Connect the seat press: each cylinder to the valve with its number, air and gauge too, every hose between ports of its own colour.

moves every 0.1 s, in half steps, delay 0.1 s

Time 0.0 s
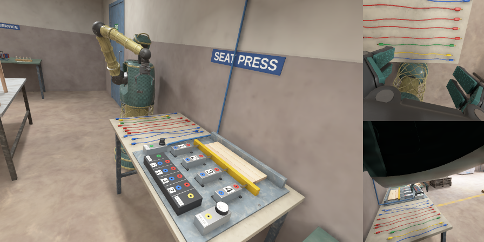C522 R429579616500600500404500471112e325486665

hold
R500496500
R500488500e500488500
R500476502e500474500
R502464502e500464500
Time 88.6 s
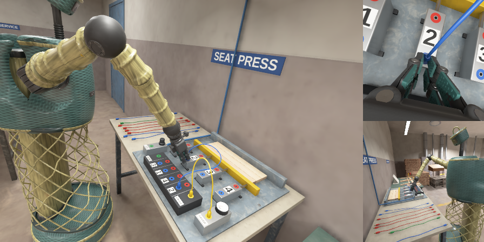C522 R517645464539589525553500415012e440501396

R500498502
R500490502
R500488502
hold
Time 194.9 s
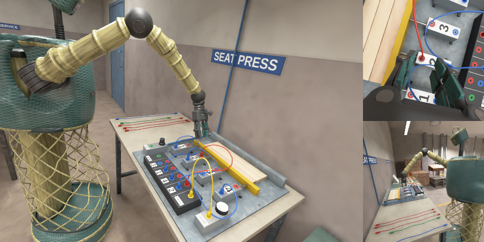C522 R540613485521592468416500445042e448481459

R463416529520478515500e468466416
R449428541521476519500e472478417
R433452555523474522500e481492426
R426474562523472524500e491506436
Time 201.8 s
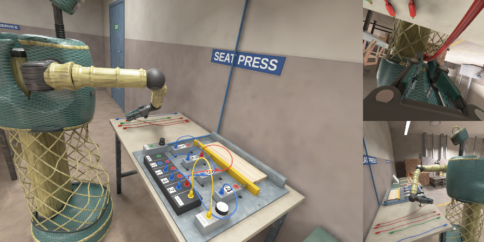C522 R413631563420540454550500413014e465541489

R538410473512516475500e494396416
R554420465511518477500
R565436457509518481500
R576448449507518483500e485438411
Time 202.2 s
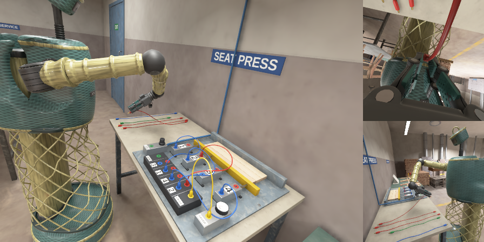C522 R420612557425558469538500408014e464519471

R585460446504518484500e485454413
R587468444504518484500e484462419
R587474444502516486500e483470427
R589478444502516486500e482474431
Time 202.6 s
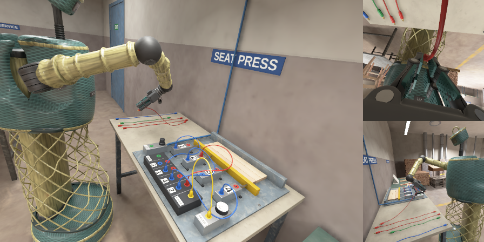C522 R438603545429568482525501403014e461507451

R587484442502518484500e481478435
R588486440500518484500e481480437
R584486438500518484500e480482441
R583488433500516484500e479482440
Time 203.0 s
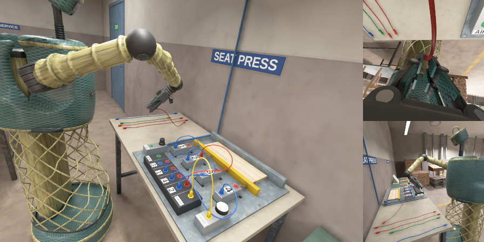C522 R458599532435576493511500401014e457502436

R577490429500516486500e477486440
R574490424500518486500e475488440
R571494419498518486500e473488439
R565496417498518486500e472488441
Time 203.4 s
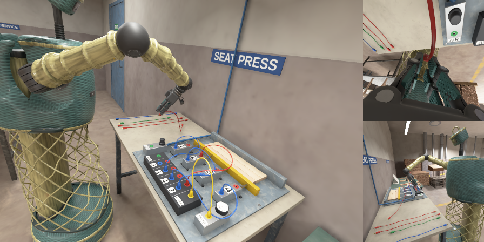C522 R476597516443582502498500400014e452499422

R559496414498518486500e472492441
R554496411498516486500e471494439
R548500406496516487500e468496441
R545502403496518487500e466496440
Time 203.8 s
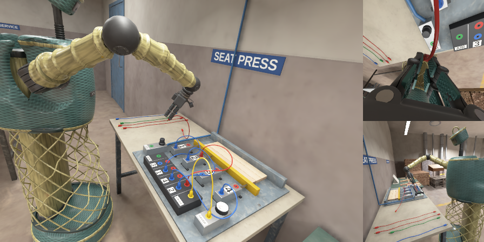C522 R490596497453588508484500401014e445498408

R539504403496518487500e462496440
R533504400496518487500e462498442
R529510397496518487500e460500442
R529514399496518487500e463502446
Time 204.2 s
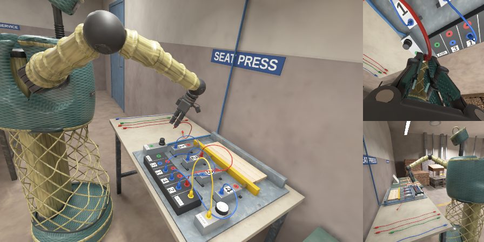C522 R499597475463592512470500405014e437498394

R527522399494516487500e465506450
R527530401492516485500e466508455
R524540408489514480500e470508459
R521552412485510476500
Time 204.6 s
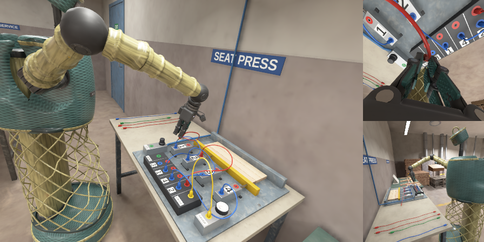C522 R506602452474596513458500409014e429499382

R517564424482506469500
R515574438481504465500e480494483
R511578451480502461500e489492494
R505578464477502462500e501488508
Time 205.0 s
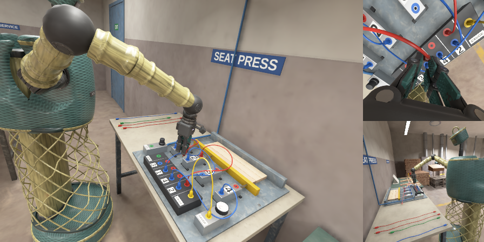C522 R510616435496600502453500412014e424499376

R501566480480500469500
R501550490487500476500
R500526498494500487500
hold
